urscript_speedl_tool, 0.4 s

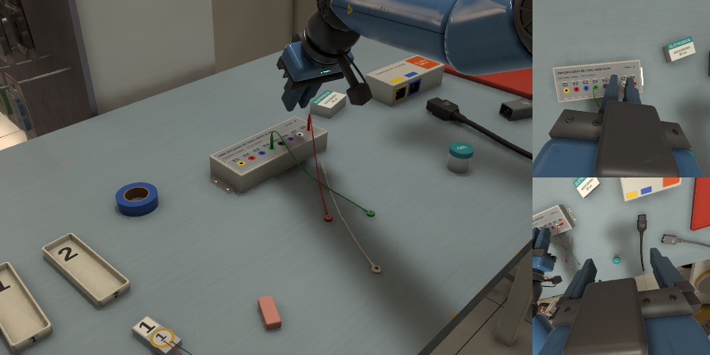R 268 201 889, 0 100 0, 81 0 58, 94. L 46 377 780, -25 84 48, 89 0 46, 14. Camera 486, 0 56 83, 100 0 0

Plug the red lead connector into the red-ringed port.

speedl(in_tool([0.000, 0.000, 0.000, 0.00, 0.00, 0.00]), a=5) # right
rq_move(0) # right
speedl(in_tool([-0.006, 0.074, 0.049, -0.22, 0.00, 0.33]), a=5) # left
rq_move(216) # left
